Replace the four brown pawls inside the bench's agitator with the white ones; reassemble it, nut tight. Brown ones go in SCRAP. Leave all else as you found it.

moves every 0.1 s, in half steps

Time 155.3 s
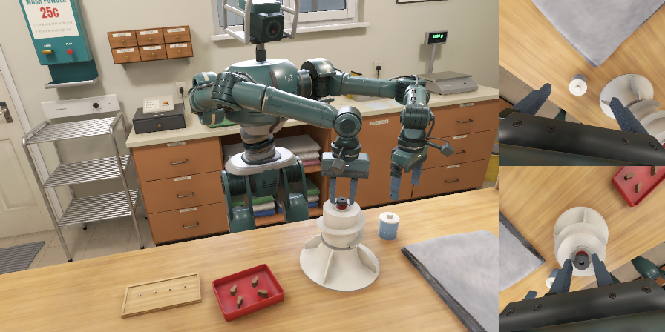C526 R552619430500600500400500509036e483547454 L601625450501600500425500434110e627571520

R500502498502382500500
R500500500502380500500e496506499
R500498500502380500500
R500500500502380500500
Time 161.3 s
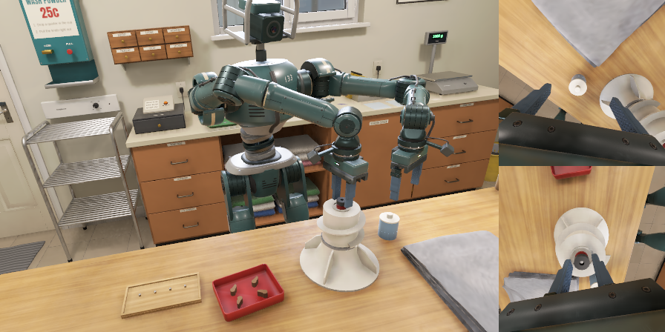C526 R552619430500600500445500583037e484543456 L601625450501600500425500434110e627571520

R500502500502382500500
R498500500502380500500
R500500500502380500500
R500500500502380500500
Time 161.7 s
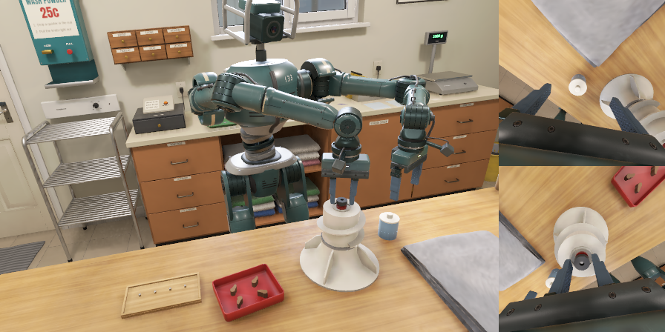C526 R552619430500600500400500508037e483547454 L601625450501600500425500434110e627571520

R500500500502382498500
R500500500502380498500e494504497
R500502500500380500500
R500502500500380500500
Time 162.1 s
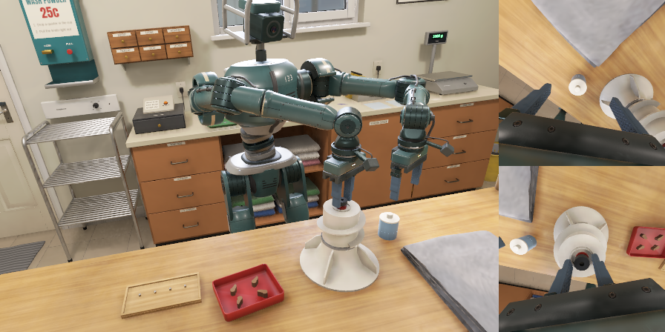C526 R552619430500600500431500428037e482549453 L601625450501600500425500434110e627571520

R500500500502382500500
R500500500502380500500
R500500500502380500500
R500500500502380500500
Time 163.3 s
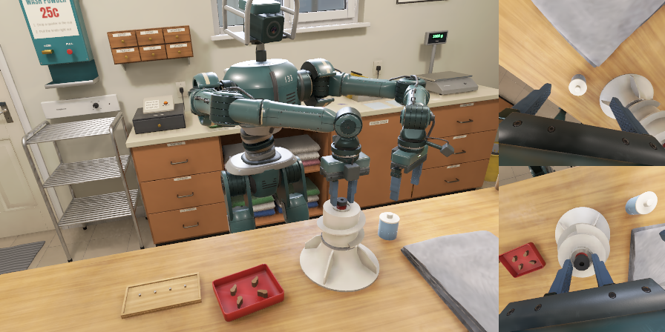C526 R552619430500600500597500524037e480557451 L601625450501600500425500434110e627571520

R500500500502388500500
R500500500500430500500
R500500500500476500463
hold
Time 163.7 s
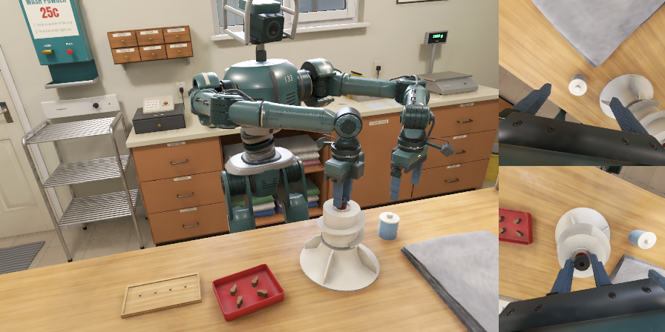C526 R552619430500600500571500570028e480558451 L601625450501600500425500434110e627571520

hold
hold
R500500500500508500500
R500500500500550500500
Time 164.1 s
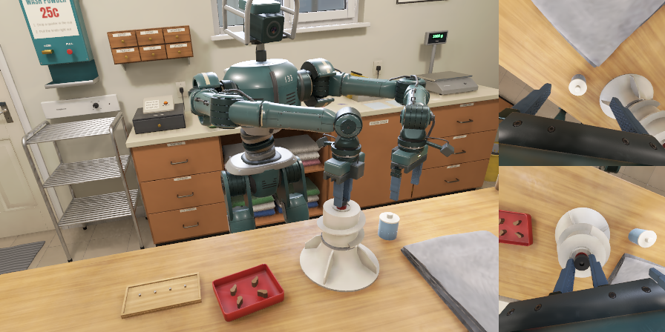C526 R552619430500600500576500565027e480558451 L601625450501600500425500434110e627571520

R500500500498594500500
R500500500498614500500
R500500500498620500500
R500500500498620502500e503488504
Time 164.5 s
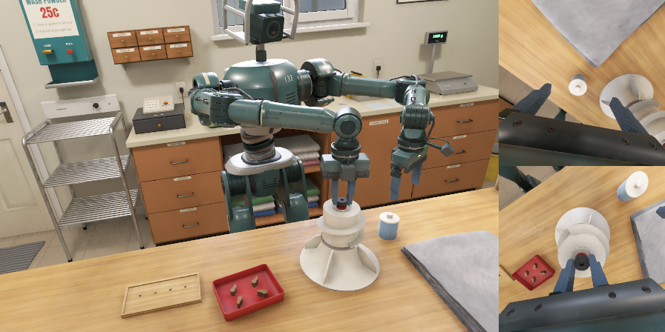C526 R552619430501600501599499486027e480557451 L601625450501600500425500434110e627571520

R500500500498620502500
R500500500496620503500
R500500500496620503500
R500500500498618502500
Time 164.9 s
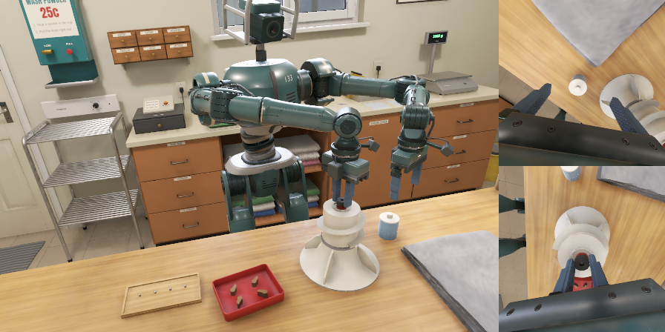C526 R552619430500600500551500414027e480555451 L601625450501600500425500434110e627571520

R500500500498620500500e505486503
R500500500498620500500
R500500500498620502500
R500500500498620502500
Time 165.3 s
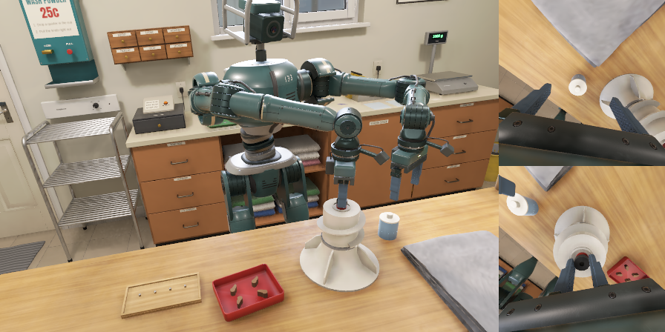C526 R552619430500600501464501407027e481552452 L601625450501600500425500434110e627571520

R500500500498618500500
R500500500496618501500e505482505
R500500500496620503500
R500500500498620502500
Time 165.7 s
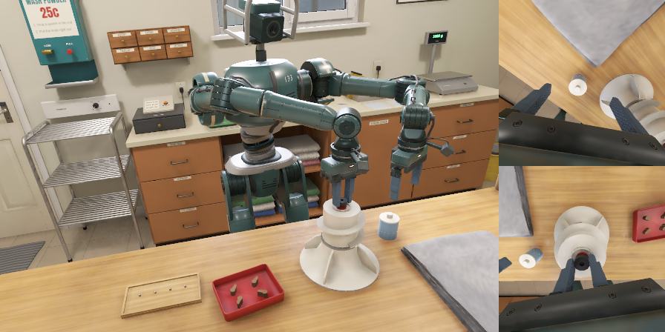C526 R552619430501600501405501469027e481549453 L601625450501600500425500434110e627571520

R500500500498620502500
R500500500498620502500
R500498500499620504500e514478512
R500498500499620504500
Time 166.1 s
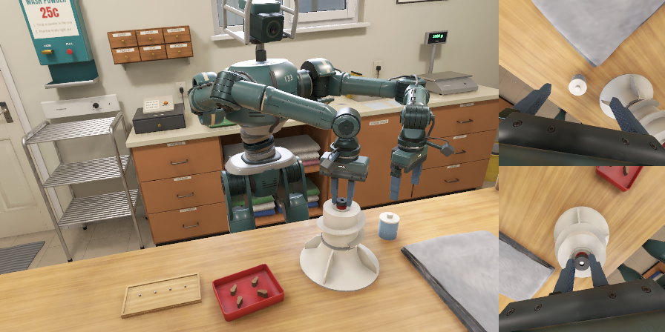C526 R552619430501600500417501555027e482546454 L601624450501600500425500434110e627571520

R500498500498620502500
R500498500498618502500
R500498500498610502500
R500498500500570502500
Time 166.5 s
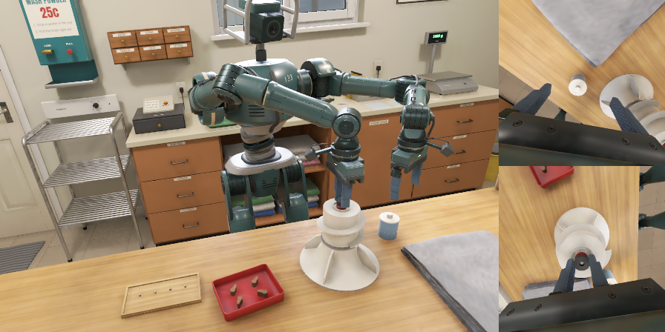C526 R552619430500600500484500599027e485542456 L601625450501600500425500434110e627570520

R500498500500526500500
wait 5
R500496500
hold
hold
R500496500500500500510
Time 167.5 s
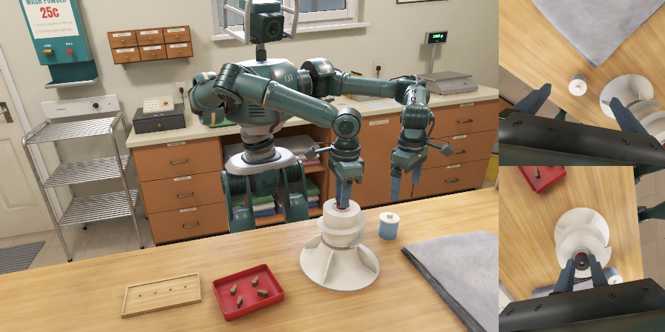C526 R552619430500600500489500599027e485542457 L601625450501600500425500434110e627570520

hold
hold
hold
R500502502500472500500
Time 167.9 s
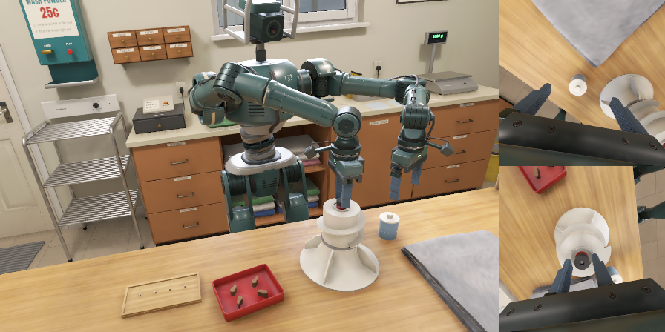C526 R552619430500600500486500599037e485542457 L601625450501600500425500434110e627570520

R500502502500426500500
R500502500502392500500
R498502498502382500500
R498500500502382500500
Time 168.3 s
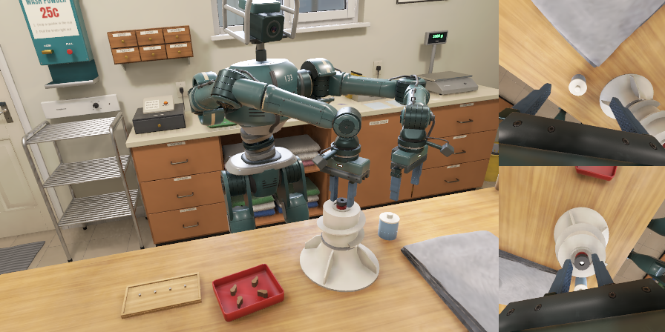C526 R552619430500600500420500561037e483545455 L601625450501600500425500434110e627570520

R500500502500380500500
R500500500500380500500
R500500500502380500500
R500502500502380500500e497510496
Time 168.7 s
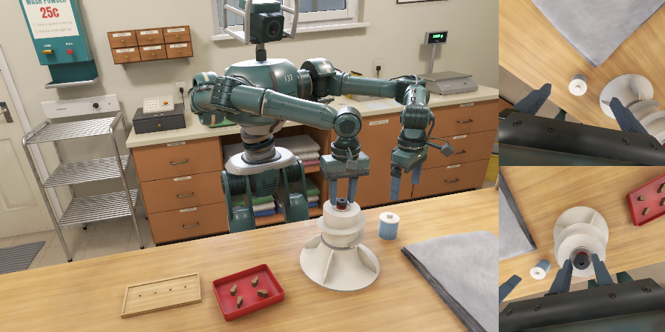C526 R552619430500600500403500475037e482549453 L601625450501600500425500434110e627570520

R500502500502382500500
R500500500502380500500
R500500500502380500500
R500500500500382500500
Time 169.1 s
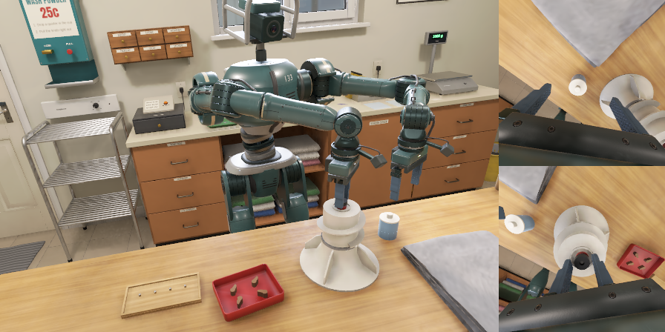C526 R552619430500600500459500409037e481551452 L601625450501600500425500434110e627570520

R500500500502382498500
R500500500502380500500
R500500498502380500500
R500500500502380500500
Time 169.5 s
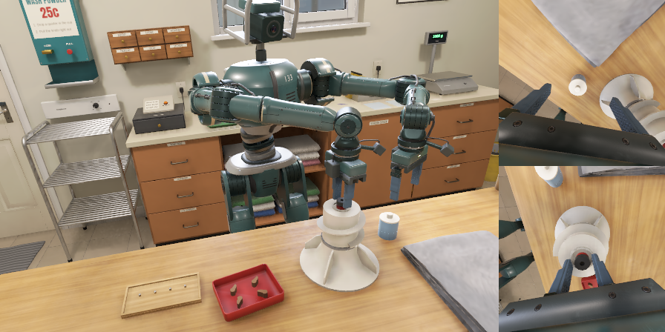C526 R552619430500600500545500411037e480554452 L601625450501600500425500434110e627570520

R500500500502380500500
R500500500502380500500e500504500
R500502500502382500500
R500500500502380500500
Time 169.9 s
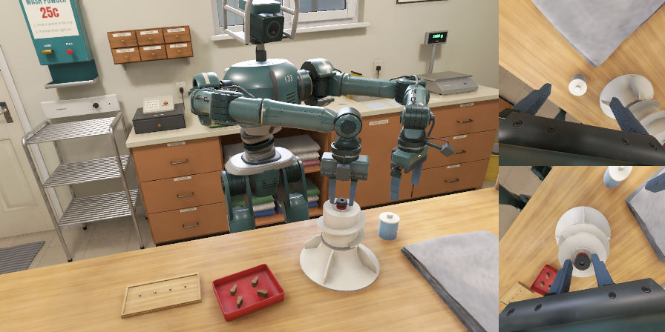C526 R552619430500600500598500479037e480556451 L601625450501600500425500434110e627571520

R500500500502380500500
R500500500502380500500
R500500500502380500500
R500500500502408500500
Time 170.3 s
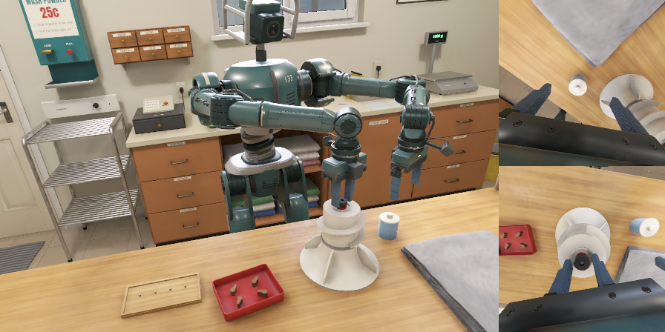C526 R552619430500600500578500562037e480558451 L601625450501600500425500434110e627571520

R500500500500456500500
R500500500500488500463
hold
hold
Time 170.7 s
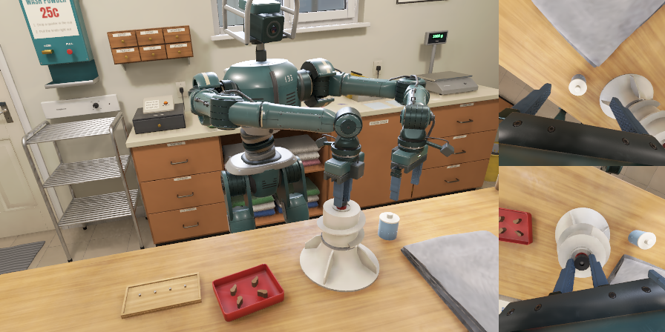C526 R552619430500600500571500571026e480558451 L601625450501600500425500434110e627571520

hold
R500500500500528500500
R500500500498574500500
R500500500498608500500e502488502
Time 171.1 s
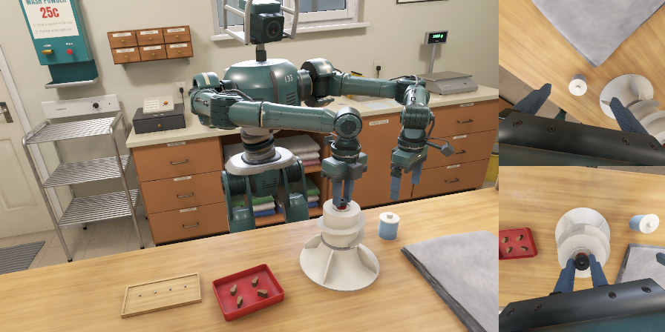C526 R552619430500600500591500541026e480558451 L601625450501600500425500434110e627571520

R500500500498618500500
R500500500498620500500
R500500500498620502500
R498500500498618502500
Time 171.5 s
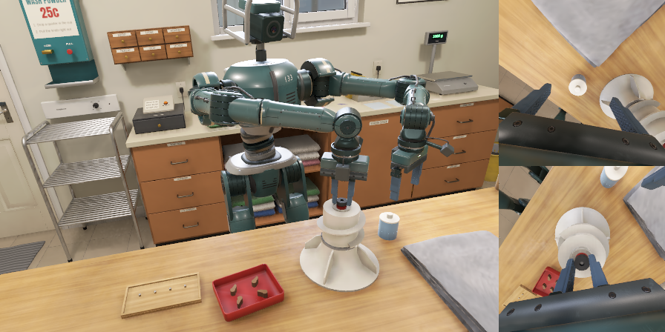C526 R552619430501600500589500454026e480556451 L601625450501600500425500434110e627571520

R498500500498620502500
R498500500498620502500e505482505
R498500500498620502500
R498500500498618502500
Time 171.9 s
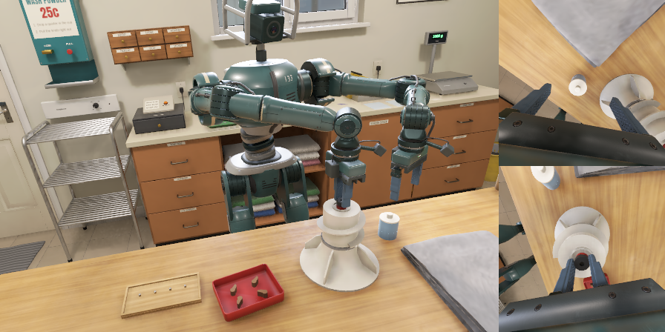C526 R552619430501600500520500402026e480553452 L601625450501600500425500434110e627571520

R498500500498620502500
R498500500498620502500
R498500500498620502500
R498500500498620502500
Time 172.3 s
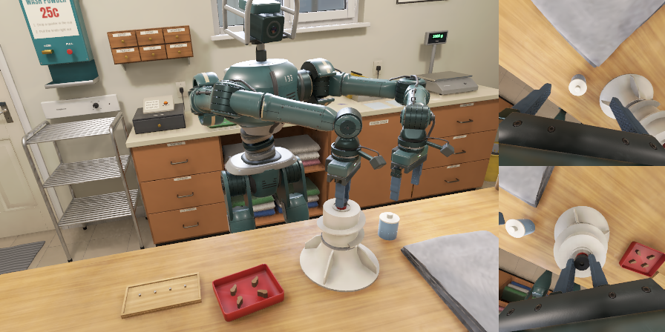C526 R552619430500600501435501424026e481551452 L601625450501600500425500434110e627571520

R498500500498618502500
R498500500496618503500
R500500502496620503500e507478509
R500500502498620502500
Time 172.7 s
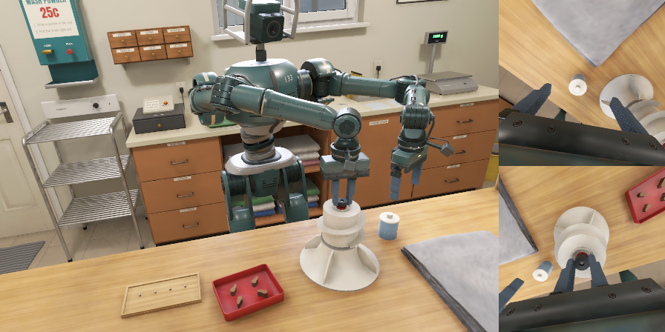C526 R552619430501600500400501502026e482548453 L601624450501600500425500434110e627571520

R500500502498620502500
R500500502498620502500
R500498502498620502500
R500498502500620502500
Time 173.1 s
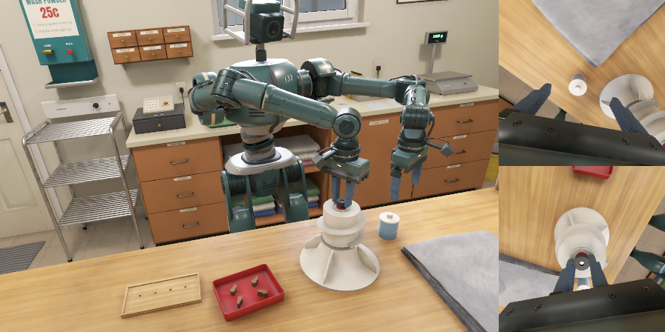C526 R552619430500600500440501580026e483545455 L601625450501600500425500434110e627571520

R500498502500618500500
R500498502500592500500
R500498500500546500500
hold
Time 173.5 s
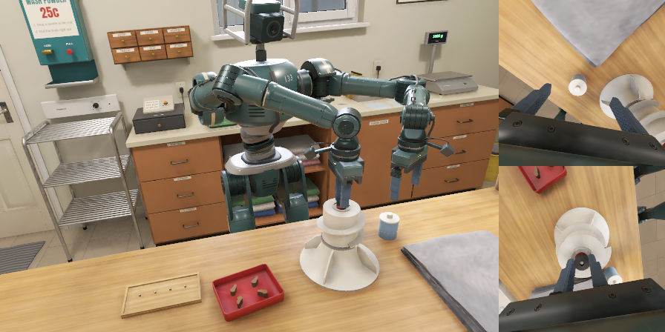C526 R552619430500600500489500599026e484543456 L601625450501600500425500434110e627571520

hold
R500498500500500500510
hold
hold
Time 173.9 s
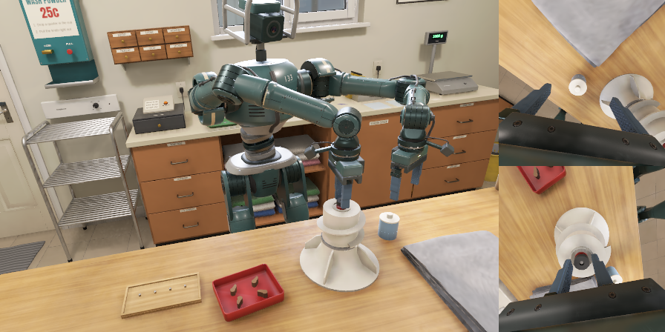C526 R552619430500600500489500599036e484543456 L601625450501600500425500434110e627571520

R500500500
R500500500500490500500
R500500500500450500500
R500502500502406500500
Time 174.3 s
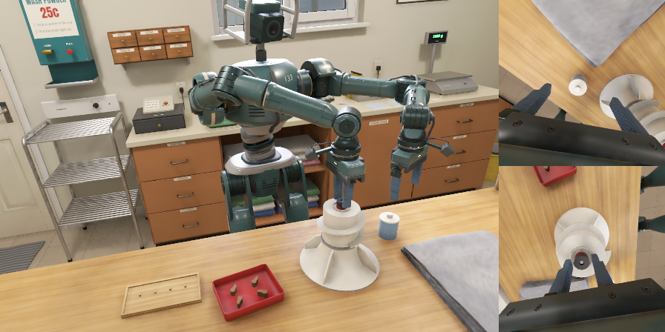C526 R552619430500600500464500593036e484543456 L601625450501600500425500434110e627571520

R500502500502384500500e495512495
R500500500500380500500
R500500500500380500500
R500502500502382500500
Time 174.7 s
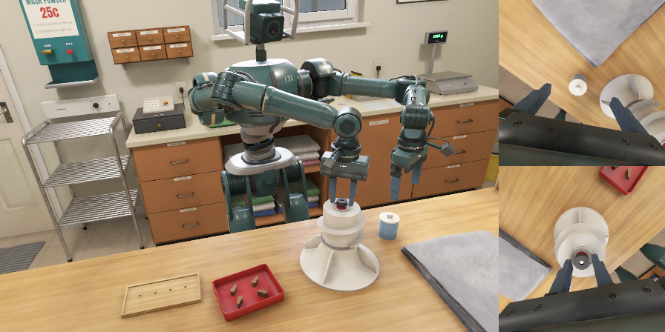C526 R552619430500600500405500530036e483546454 L601625450501600500425500434110e627571520

R498500500502382500500
R500500500502380500500
R500500500502380500500
R500500500502380500500
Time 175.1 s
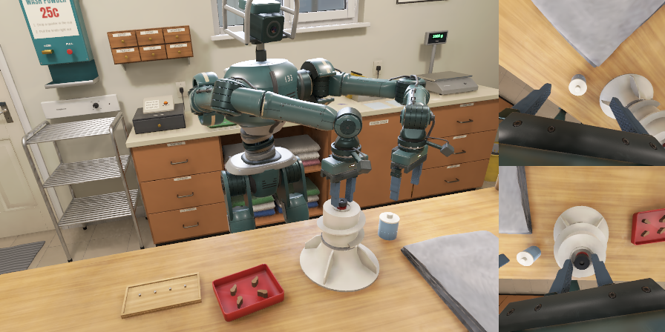C526 R552619430500600500417500445036e482550453 L601625450501600500425500434110e627571520

R500500500502382500500
R500500500502382498500
R500500500502380498500e495506497
R500500500500380500500
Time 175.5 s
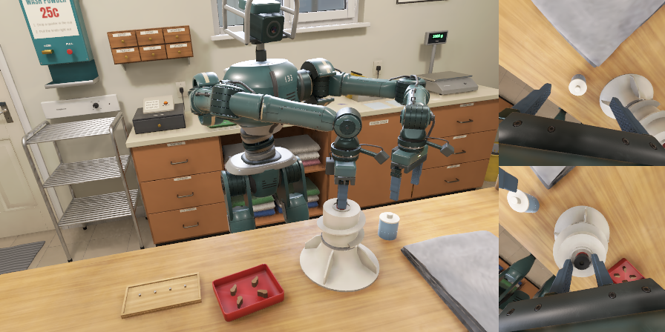C526 R552619430500600500491500400036e481553452 L601625450501600500425500434110e627571520

R500500500500380500500
R500502500502380500500
R500502500504380499500
R500500500502380500500
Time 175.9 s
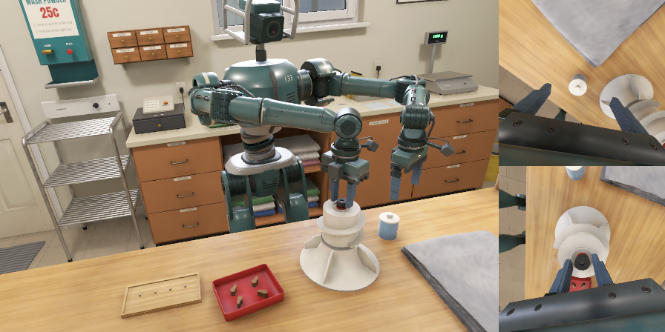C526 R552619430500600500572500431036e480555451 L601625450501600500425500434110e627571520

R500498500502380500500
R500500500502382500500
R500502500502380500500
R500500500502380500500e500502500
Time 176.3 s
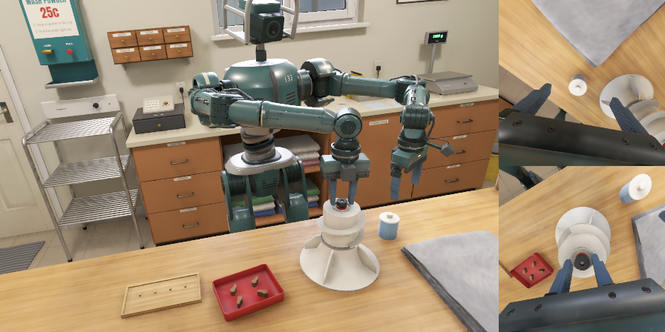C526 R552619430500600500599500513036e480557451 L601625450501600500425500434110e627571520

R500500500502380500500
R500500500502390500500
R500500500500432500500
R500500500500474500464
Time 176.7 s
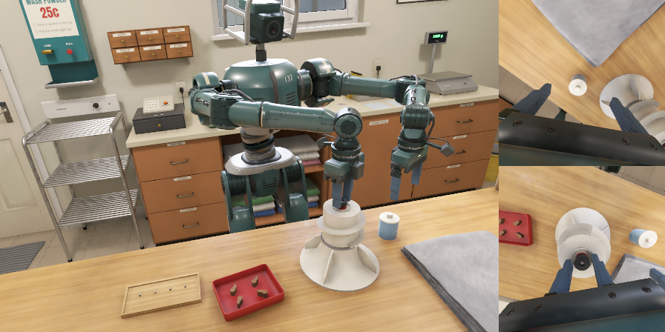C526 R552619430500600500572500570036e480558451 L601625450501600500425500434110e627571520

hold
hold
hold
hold
hold
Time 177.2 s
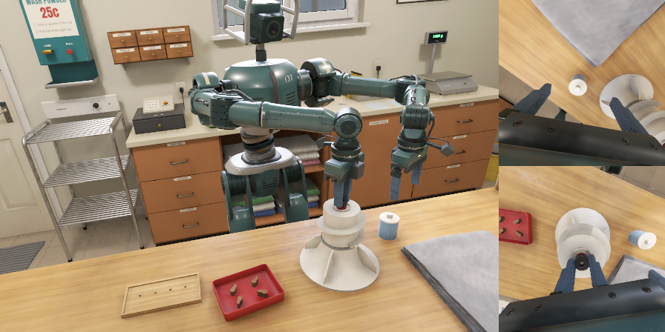C526 R552619430500600500571500570025e480558451 L601625450501600500425500434110e627571520

R500500500500508500500
R500500500500548500500
R500500500498590500500
R500500500498608500500
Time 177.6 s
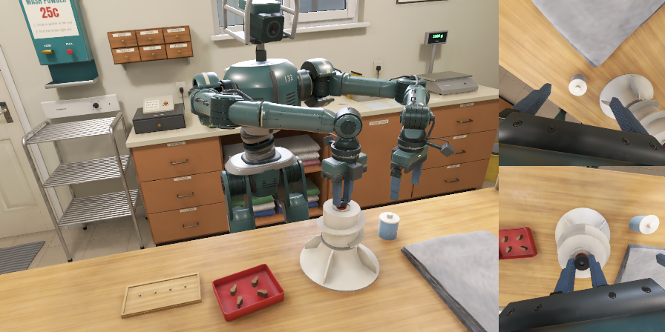C526 R552619430500600500586500551025e480558451 L601625450501600500425500434110e627571520

R500500500498612500500
R500500500496612501500e502488502
R500500500496614503500
R498500500498614502500
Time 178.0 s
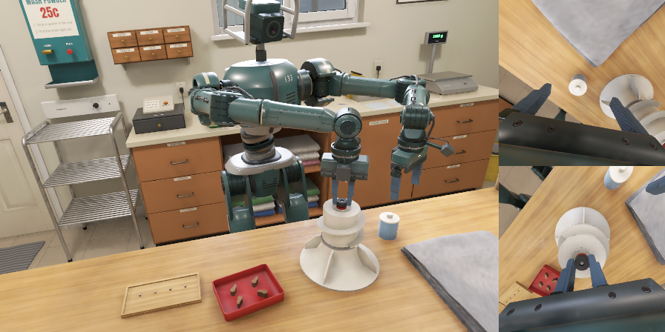C526 R552619430500600500592500460025e480556451 L601625450501600500425500434110e627571520

R498500500498612502500
R498500500498612502500 L500500500
R498500500498612502500e505482505
R498500500498612502500
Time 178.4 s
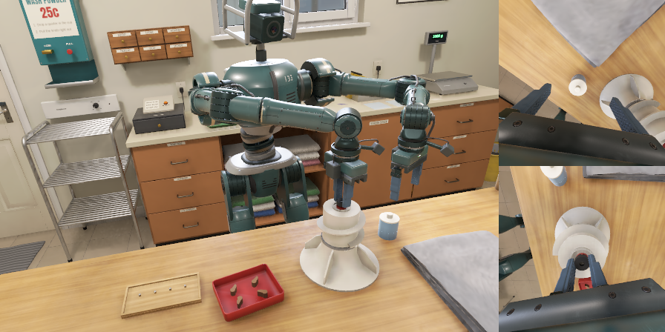C526 R552619430501600501531500405025e480554452 L601625450501600500425500434110e627571520

R498500500498614502500
R498500500498614502500
R498500500498614502500
R498500500498612502500
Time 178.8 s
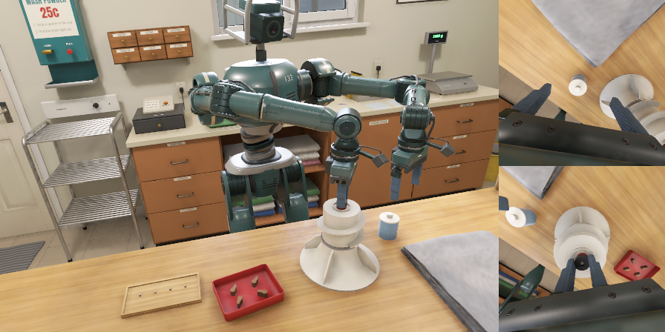C526 R552619430501600501450501414025e481552452 L601625450501600500425500434110e627571520

R498500502499612504500
R498500502499612504500
R498500502498606502500
R498500502498566502500
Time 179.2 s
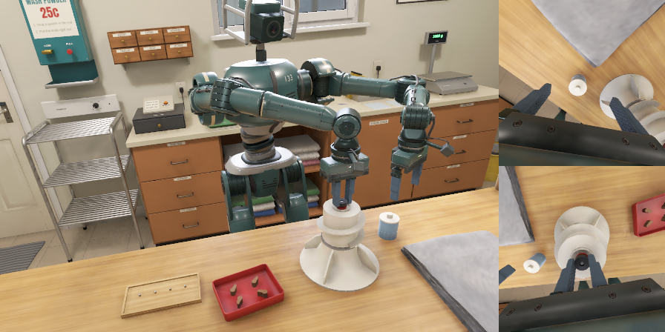C526 R552619430501600501402501478025e481549453 L601625450501600500425500434110e627571520

R498500502498524502500
hold
hold
R500500502500522502500
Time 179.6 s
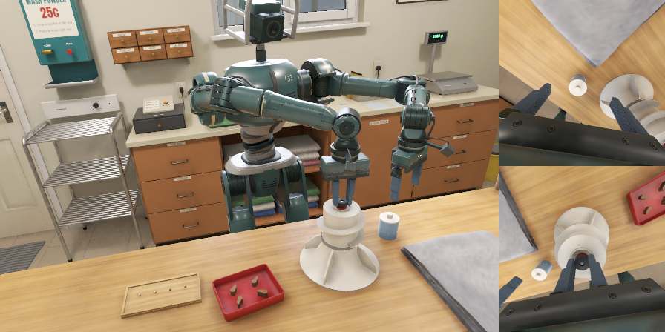C526 R552619430501600500401501488025e481549453 L601625450501600500425500434110e627571520

R500500502500542502500
R500498502500548502500
R500498502500548502500
R500498502500550502500
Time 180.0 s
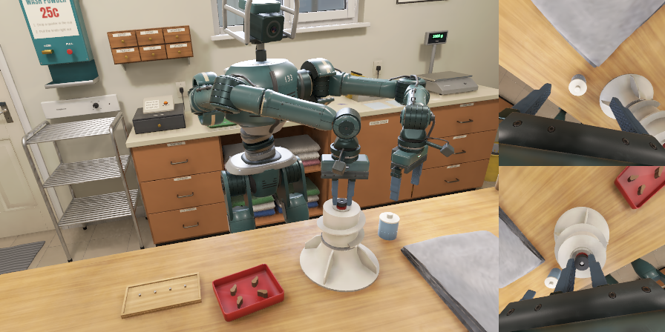C526 R552619430501600500402501521025e482548453 L601625450501600500425500434110e627571520

R500498502500550502500e509488507
R500498502500550502500
R500498502500552502500
R500498502500550502500
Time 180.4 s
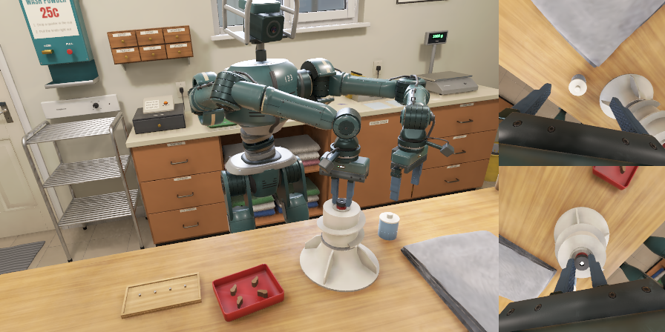C526 R552619430501600500416501554025e482546454 L601625450501600500425500434110e627571520

R500498502500546502500
R500498502500530502500
hold
hold
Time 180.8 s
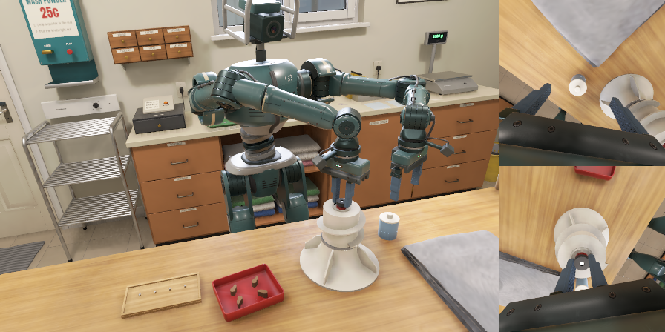C526 R552619430500600500429500570025e483545455 L601625450501600500425500434110e627571520

R500498502500504500515
hold
hold
hold
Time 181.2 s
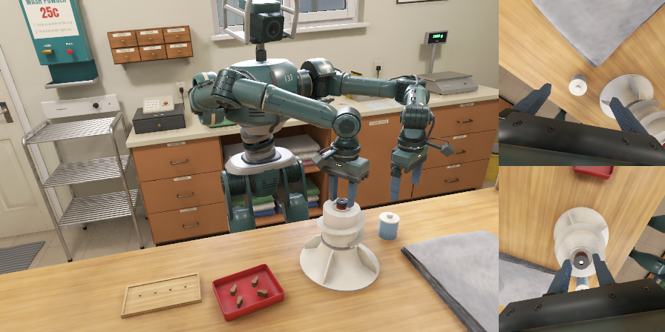C526 R552619430500600500430500571040e483545455 L601625450501600500425500434110e627571520

R500496500 L500502502502496502492
R494474503 L504508514507474509500
R483452508 L507514525514450516492
R457462522 L509516533517438522492
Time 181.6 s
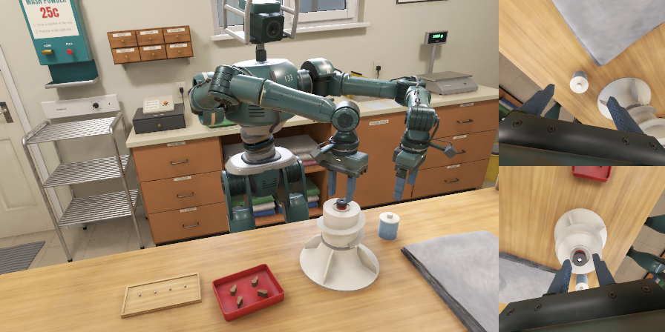C526 R550614431500600500430500572040e481542455 L602626453494600505439500421098e628572521

R428486536 L506516531514434526492
R409504545 L506518529510434527492
R404510549 L508518529508434527492e523510553
R404514549 L508516527506434529494
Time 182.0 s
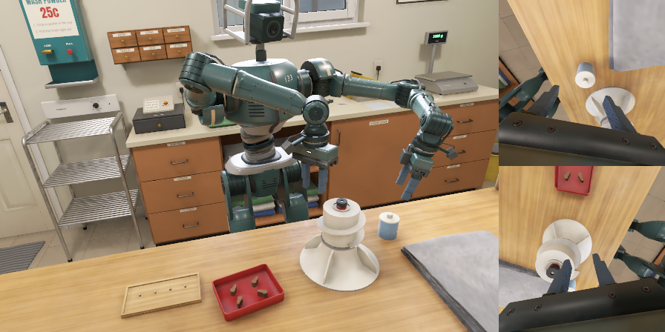C526 R532613440501600500430501571040e462533454 L603630459471596504484500401082e632576531

R404516549 L509516525502434530500
R404520549 L509516523496436529500
R405522547e423484514 L511516521492434529500
R421520541 L511518519490434528500
